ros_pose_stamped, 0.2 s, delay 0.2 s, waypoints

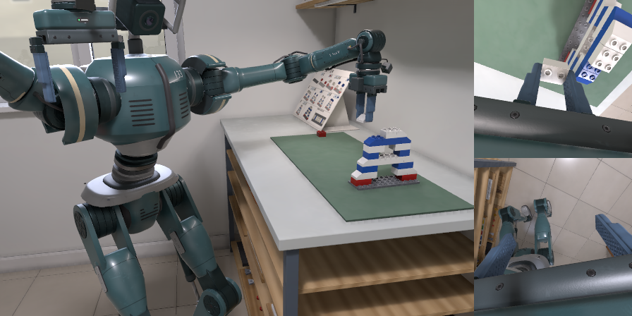R 315 -273 1194, 0 0 -100, 0 -100 0, 110. L 446 479 1036, -1 0 -100, 90 -44 -1, 31. Base. Camera 921 -542 1266, -67 68 -31, 72 69 -4
right_pose: {position: {x: 0.3145, y: -0.2727, z: 1.1939}, orientation: {x: -1.000, y: 0.000, z: -0.001, w: 0.000}}
right_gripper: {position: 0.1100}
left_pose: {position: {x: 0.4461, y: 0.4787, z: 1.0361}, orientation: {x: -0.849, y: -0.529, z: 0.004, w: 0.002}}
left_gripper: {position: 0.0307}
base: {forward: 0.0000, left: 0.0000, turn_left: 0.000}

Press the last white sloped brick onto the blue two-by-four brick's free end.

right_pose: {position: {x: 0.3146, y: -0.2726, z: 1.1937}, orientation: {x: -1.000, y: 0.000, z: 0.000, w: 0.001}}
left_pose: {position: {x: 0.4989, y: 0.4447, z: 1.0192}, orientation: {x: -0.887, y: -0.462, z: 0.001, w: 0.002}}
left_gripper: {position: 0.0003}
base: {forward: -0.0001, left: 0.0001, turn_left: 0.000}
